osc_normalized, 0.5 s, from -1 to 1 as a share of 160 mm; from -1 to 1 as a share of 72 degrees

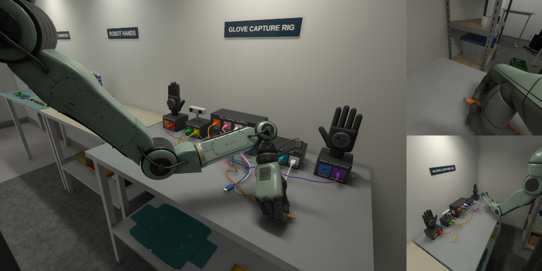R 445 -487 4, 6 -44 -89, -99 -11 -1, 0, tips 22 42 128, 25 66 131, 8 53 77, -13 50 69. Base. Camera -70 -559 467, 74 53 -40, 59 -81 1

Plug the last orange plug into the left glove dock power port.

[0.046, 0.392, 0.326, -0.057, -0.055, 0.160, 1.00, 0.000, 0.040, -0.021, 0.009, -0.039, -0.027, 0.000, 0.000, 0.000, 0.000, 0.012, -0.004, 0.000, 0.000, 0.000]
